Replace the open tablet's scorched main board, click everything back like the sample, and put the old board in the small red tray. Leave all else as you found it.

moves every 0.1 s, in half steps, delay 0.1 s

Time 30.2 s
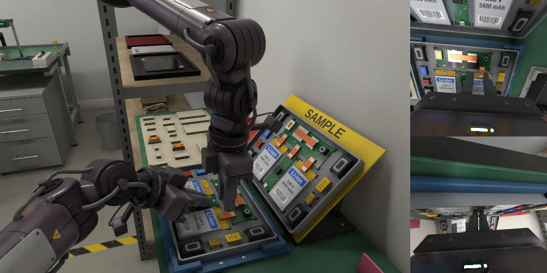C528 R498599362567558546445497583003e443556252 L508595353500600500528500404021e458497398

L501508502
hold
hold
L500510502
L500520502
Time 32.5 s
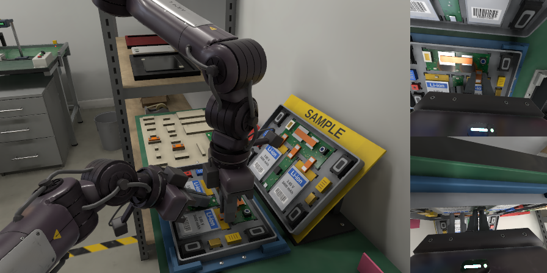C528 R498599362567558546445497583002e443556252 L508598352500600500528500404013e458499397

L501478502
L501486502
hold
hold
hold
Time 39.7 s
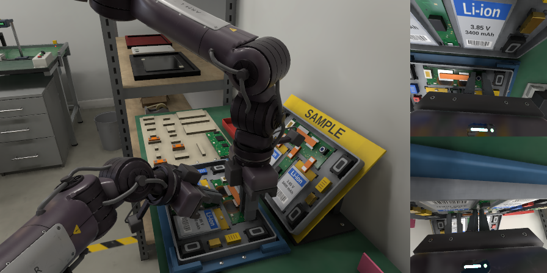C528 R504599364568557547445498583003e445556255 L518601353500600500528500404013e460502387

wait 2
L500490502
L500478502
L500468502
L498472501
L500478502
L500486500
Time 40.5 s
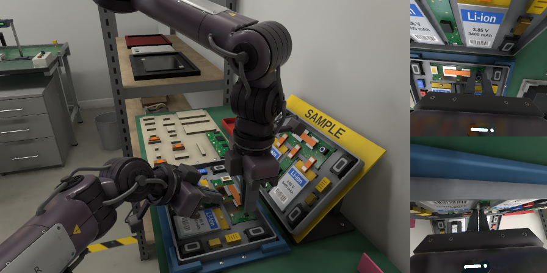C528 R504599364568557547445498583003e445556255 L518594354500600500528500404013e460498390

L500494500
hold
hold
L496500516e497492512
L490500535
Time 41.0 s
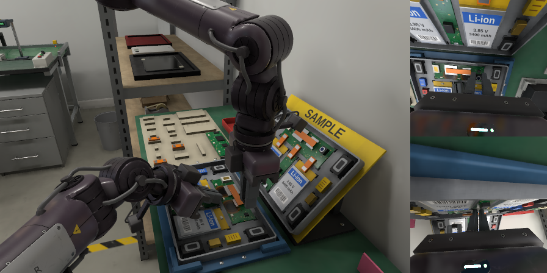C528 R504599364568557547445498583003e445556255 L518593355500600500528500404013e460497391

L479500563
L470502585
L462500592
L457500586
L451500577
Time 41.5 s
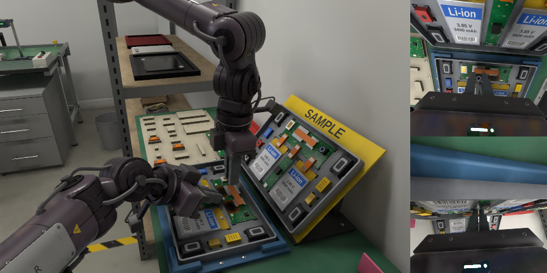C528 R504599365568557546445498583003e445556255 L509593376500600500528500404013e452495411

L445500569
L431500566
L419500565
L411502565e426486571
L411502565
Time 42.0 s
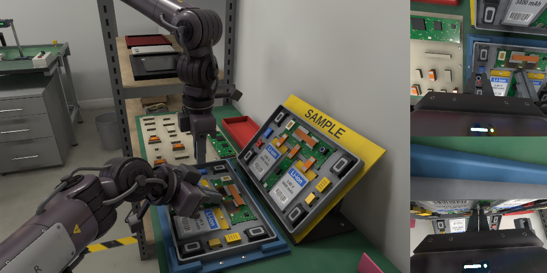C528 R504599365568557546445498583003e445556255 L489593394501600500528500404013e435492432

L414502562
L418502559
L428508551
L443516540
L463526524
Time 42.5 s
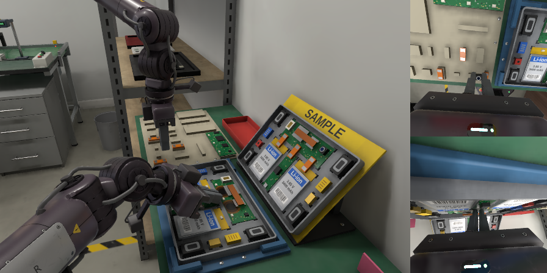C528 R504599365568557546445498583003e445556255 L468595409500600500528500404013e414491444

L483530512
L495526505
L500518500
L502512499
L500508500500498500510
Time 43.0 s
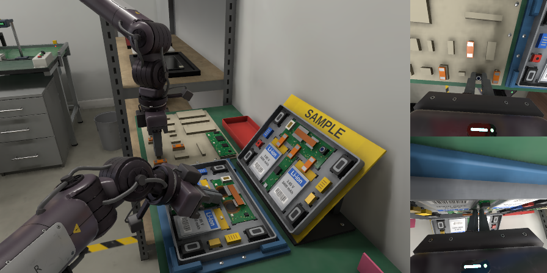C528 R504599365568557546445498583003e445556255 L466601411500600500528500404013e413493444

L500504498498500500508
hold
L500502500500500500500
hold
hold
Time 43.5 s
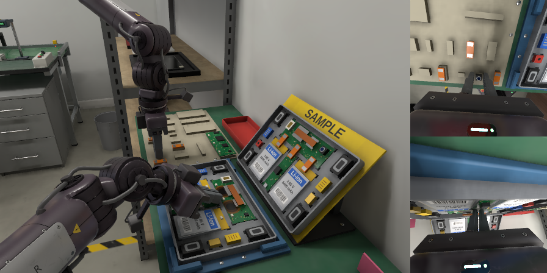C528 R504599365568557546445498583003e445556255 L466602411500600500528500404021e412493444

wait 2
L500488498
L502476499
L508470494
L517472488
L532478477e536486488
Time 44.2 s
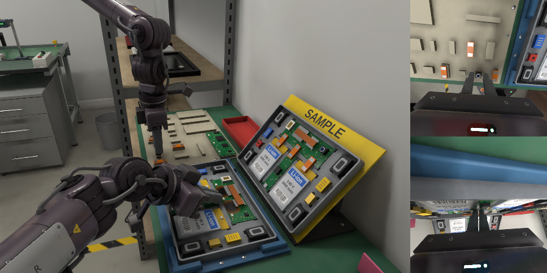C528 R504599365568557546445498583003e445556255 L467596410501600500528500404021e413491444

L549484466e552492479
L566490456
L576496448
L583498444
L586498442
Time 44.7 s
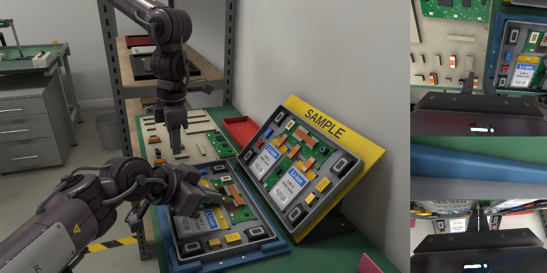C528 R504599365568557546445498583003e445556255 L483593399500600500528500404021e431492435

L581500443
L576502448
L568502454
L556502462
L544504469
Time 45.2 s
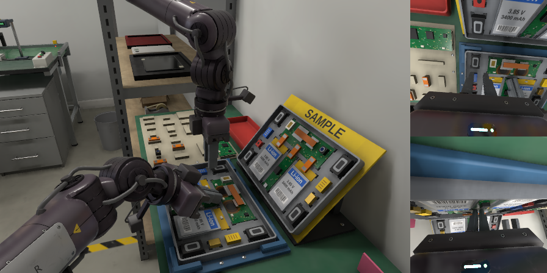C528 R504599365568557546445498583003e445556255 L504593385500600500528500404021e447494418

L534508479
L519510488
L505512497
L500508500
hold
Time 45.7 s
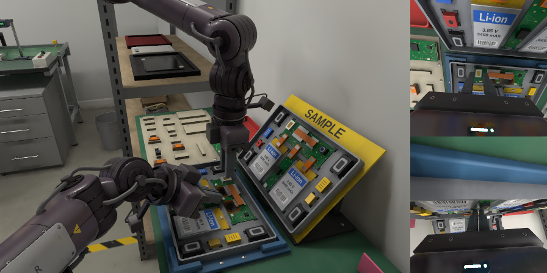C528 R504599365568557546445498583003e445556255 L510596381500600500528500404021e451496413

hold
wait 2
L500510500
L500520500
L500522500
L500516500
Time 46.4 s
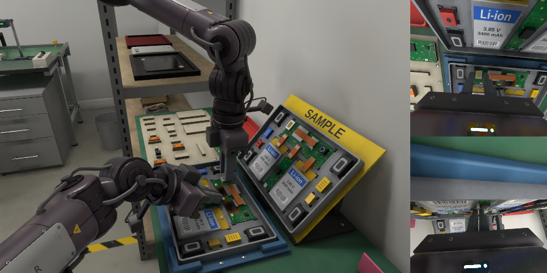C528 R504599365568557546445498583003e445556255 L510599381500600500528500404021e451498412

L500510500
L500506500
hold
hold
L500500500500500500486
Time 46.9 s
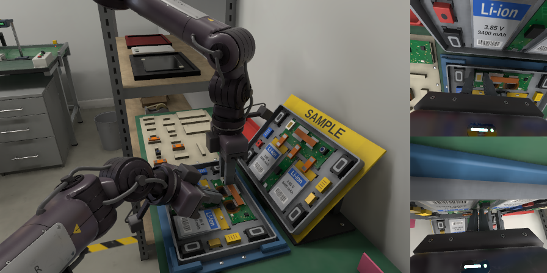C528 R504599365568557546445498583003e445556255 L510600381500600500528500404021e451499412

hold
hold
hold
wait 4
L500490502
L500480502
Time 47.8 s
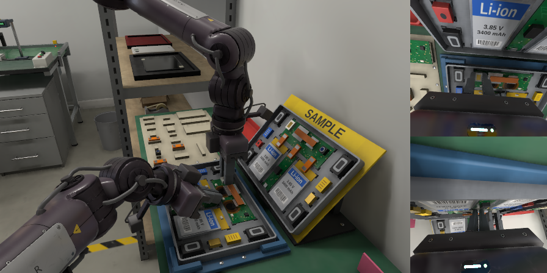C528 R504599365568557546445498583003e445556255 L510600381500600500528500404015e451499412

L500468500
L498470500
L500478500
L502486500e505484497
Le505488495
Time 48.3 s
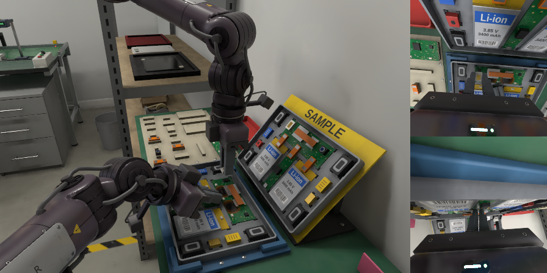C528 R504599365568557546445498583003e445556255 L510593381500600500528500404015e451494413

hold
hold
hold
L491500512
L479500530
L462500555
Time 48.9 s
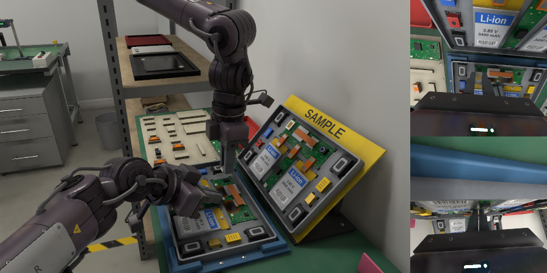C528 R504599365568557547445498583003e445556255 L509593383500600500528500404015e449493416

L450500574
L441500587
L437500592
L437502592
L438502590
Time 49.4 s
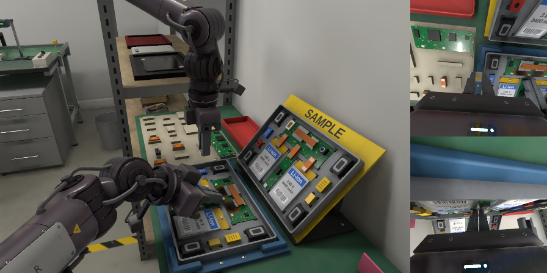C528 R504599365568557546445498583003e445556255 L493593405501600500528500404015e432491434

L438502588
L441502583
L451508571
L462516557
L477524536
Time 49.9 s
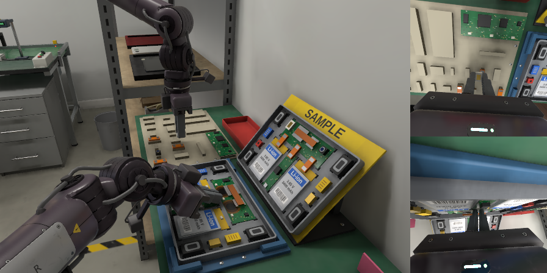C528 R504599365568557546445498583003e445556255 L478594427500600500528499404015e414490444

L488530518
L495526505
L500518500
L502512499
L502508499500500500510
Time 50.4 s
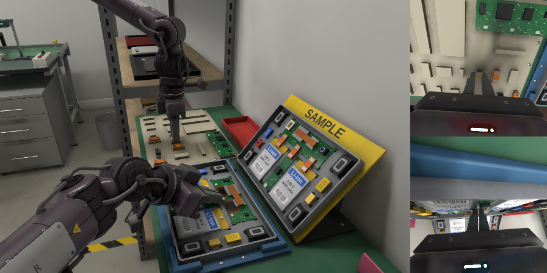C528 R504599365568557546445498583003e445556255 L475601431500600500528500404015e414492443

L500504498500500500508e509496498
hold
hold
hold
hold
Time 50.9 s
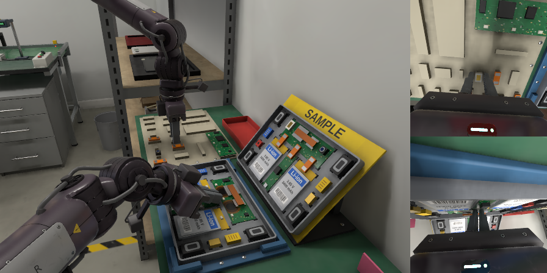C528 R504599365568557546445498583003e445556255 L475602431500600500528500404023e415492443

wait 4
L501498496
hold
hold
hold
L502486500
L502474499
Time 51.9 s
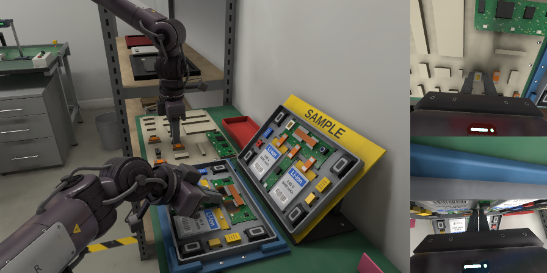C528 R504599365568557546445498583003e445556255 L475601430500600500528500404023e415491444

L509468488
L516472475500500500540
L527478457500500502540
L539484439500500502540
L551492424500500500540
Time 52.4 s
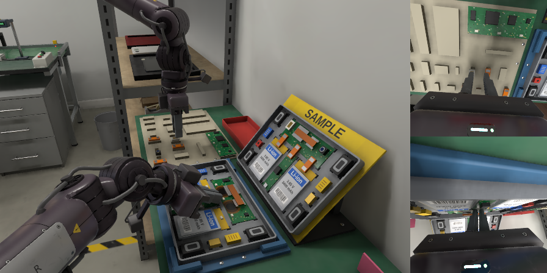C528 R504599365568557546445498583003e445556255 L480594423500600499528499404031e420490441

L558498413502500500532
L561500406
L561500406500500500500e577508444
L561500407e572508439
L561500407e572508431
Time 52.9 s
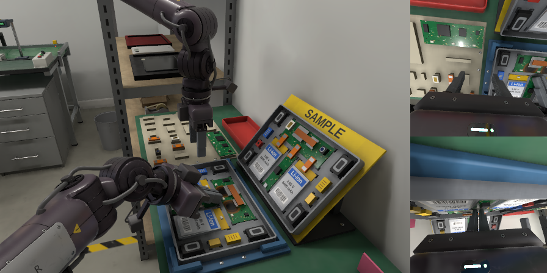C528 R504599365568557546445498583003e445556255 L496593399500600500528500404070e439492428

L557500405
L556500409
L546500416
L535500428
L524502442
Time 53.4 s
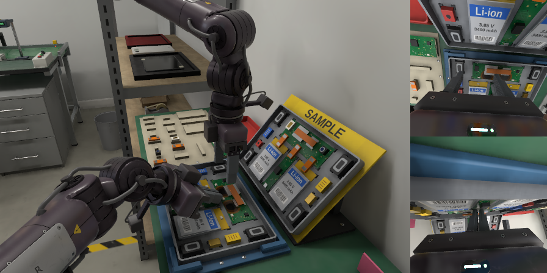C528 R504599365568557546445498583003e445556255 L510593375500600500528500404070e454495408

L517504455
L510508474
L507510489
hold
L500502500
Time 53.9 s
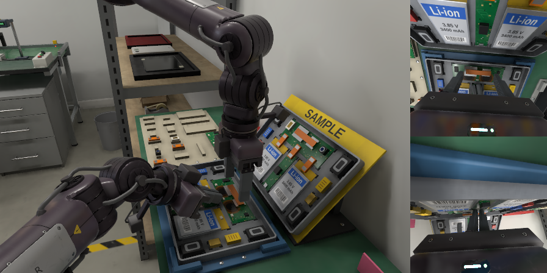C528 R504599365568557547445498583003e445556255 L514595366500600500528500404070e457496402

hold
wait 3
L500502502
L499502504
hold
hold
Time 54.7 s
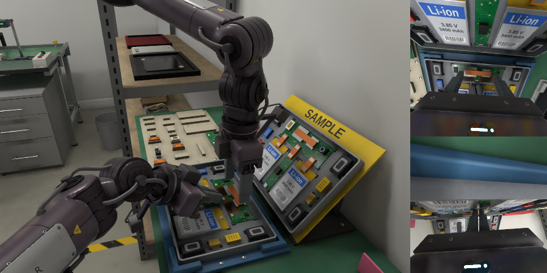C528 R504599365568557546445498583003e445556255 L514595366500600500528500404070e456496402

hold
L500510500
L500520500
L500522502
L500518500
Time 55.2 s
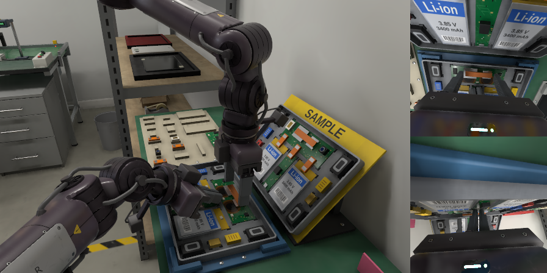C528 R504599365568557546445498583003e445556255 L514598367500600500528500404070e457498401

L500514500
L500510500
hold
hold
hold
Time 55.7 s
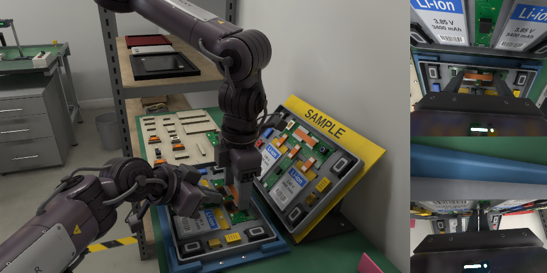C528 R504599365568557547445498583003e445556255 L514600366500600500528500404070e457499400

L500506500498500500483
hold
hold
hold
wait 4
L500482502
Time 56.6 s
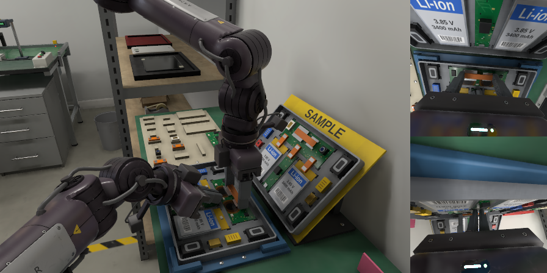C528 R504599365568557547445498583003e445556255 L514600366500600500528500404065e457499400

L500460502
L500452500
L496466501500500500500
L496496501
hold
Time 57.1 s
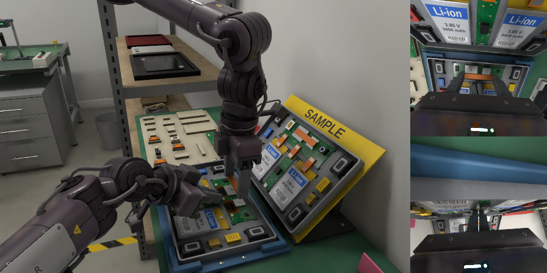C528 R504599365568557547445498583003e445556255 L513593367500600500528500404065e456496403

hold
hold
L495500513
L488500532
L480500559
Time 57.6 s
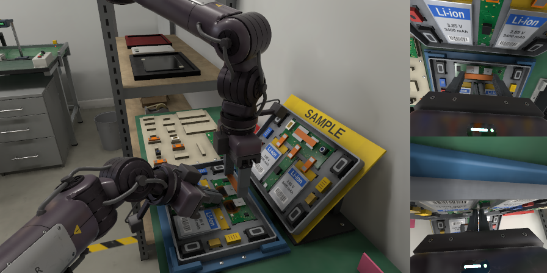C528 R504599365568557547445498583003e445556255 L512593370500600500528500404065e455495406

L472500582
L465500595
L462502600
L464502600e453486559
L464500598e457484552
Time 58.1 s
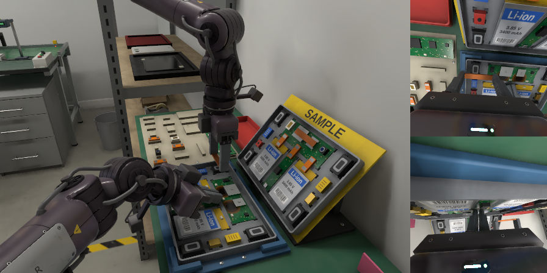C528 R504599365568557546445498583003e445556255 L503593395500600500528500404065e443493424

L465500595
L467504589
L474510576
L480518559
L487526536
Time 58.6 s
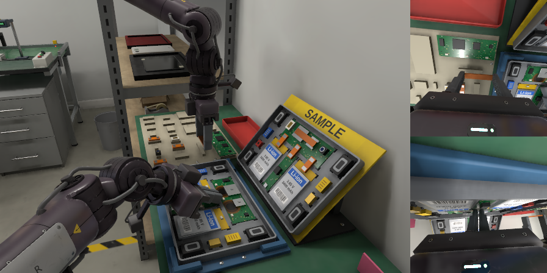C528 R504599365568557546445498583003e445556255 L495595417500600500528500404065e432492434

L494528517
L499524506
L500518500
L500512498
L500506498500500500510
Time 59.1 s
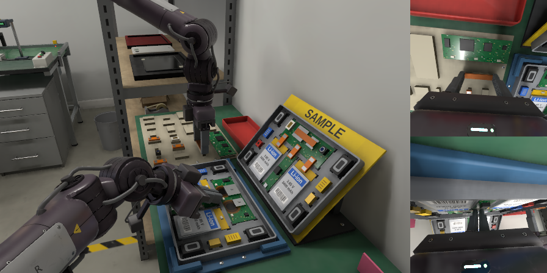C528 R504599365568557546445498583003e445556255 L494601420500600500528500404065e432494433

L500502500500500500508
hold
hold
hold
hold
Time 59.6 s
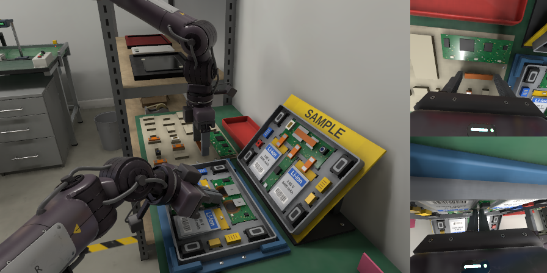C528 R504599365568557546445498583003e445556255 L494601420500600500528500404073e432494433

hold
hold
hold
L502500499
L503500497
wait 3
L500486498
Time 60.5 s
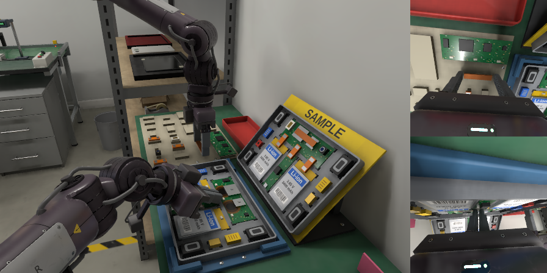C528 R504599365568557546445498583003e445556255 L495601419500600500528500404073e433495433

L501472496
L505468487
L508472473500500500460
L518478451500500500460
L526484432500500500460
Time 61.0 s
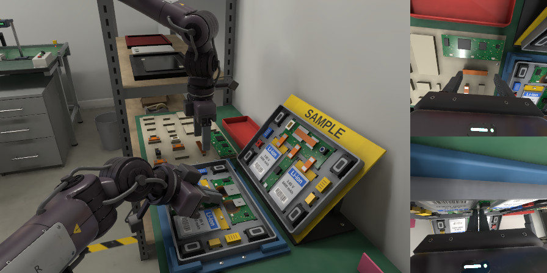C528 R504599365568557546445498583003e445556255 L496595415500600500528500404073e434492433

L531494413
L536498402e558502448
L537500396500500500462e559504440
L539500396500500500500
L536500398
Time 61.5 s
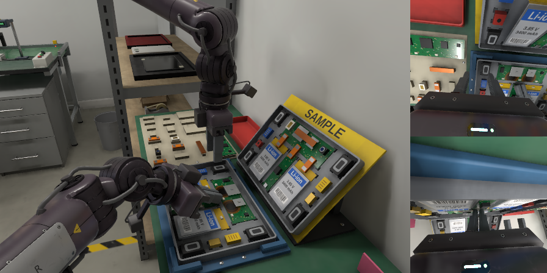C528 R504599365568557546445498583003e445556255 L505593390500600500528500404033e447493419

L536500402
L531502411
L526502424
L522504441
L516508457
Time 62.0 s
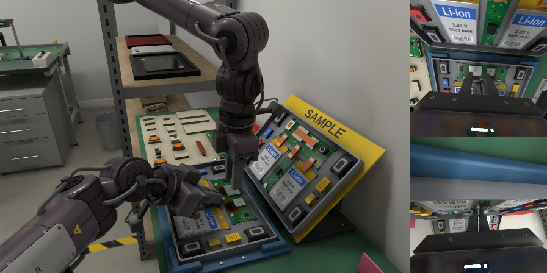C528 R504599365568557546445498583003e445556255 L514593366500600500528500404026e457496401

L508512475
L502512492
L500508500
hold
hold
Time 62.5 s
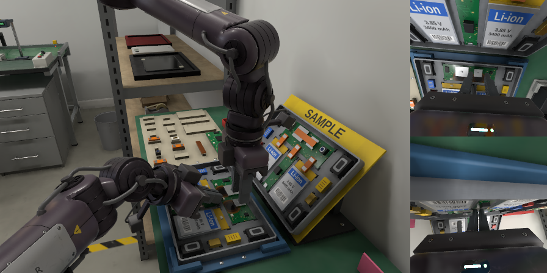C528 R504599365568557546445498583003e445556255 L515596361500600500528500404026e458498397

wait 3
L501500504
hold
L500502502
hold
hold
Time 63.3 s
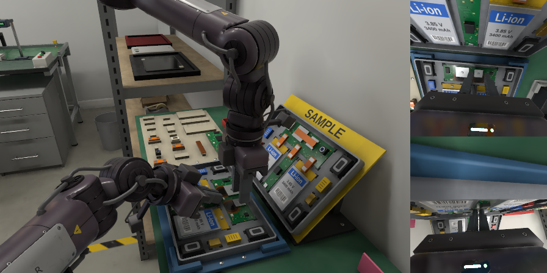C528 R504599365568557546445498583003e445556255 L515596361500600500528500404026e458498397

L500510500
L500518500
L498520500
L498516500
L500512500
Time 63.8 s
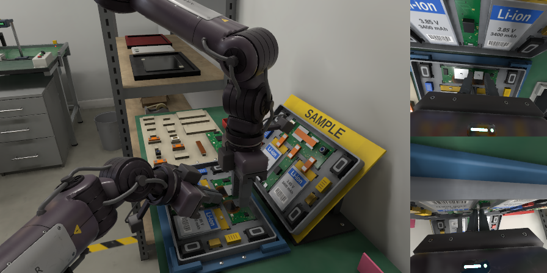C528 R504599365568557546445498583003e445556255 L515599361500600500528500404026e458500396

hold
L500502500
L500502502500500500484
hold
hold
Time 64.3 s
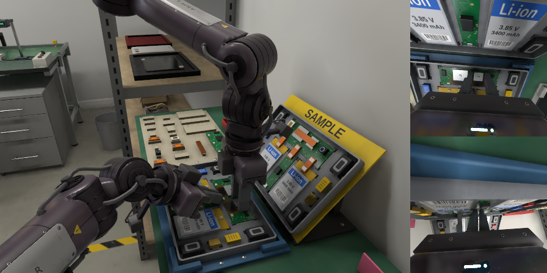C528 R504599365568557546445498583003e445556255 L515601361500600500528500404026e458500396

hold
hold
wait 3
L500488500
L500478500
L500468500
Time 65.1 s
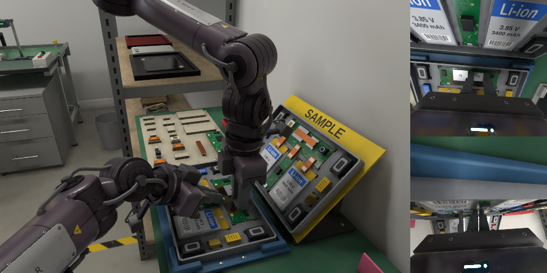C528 R504599365568557547445498583003e445556255 L515599361500600500528500404021e458499397

L498472500
L500478502
L500486502
L500494500
hold
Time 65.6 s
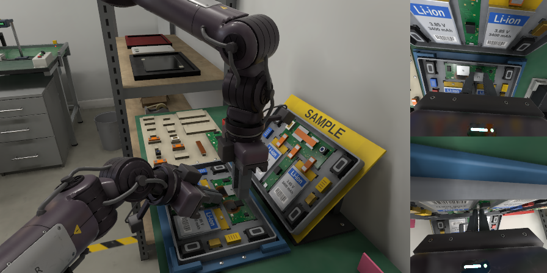C528 R504599365568557547445498583003e445556255 L515593361500600500528500404021e458496398

hold
hold
L494500515
L488500534
L477500562
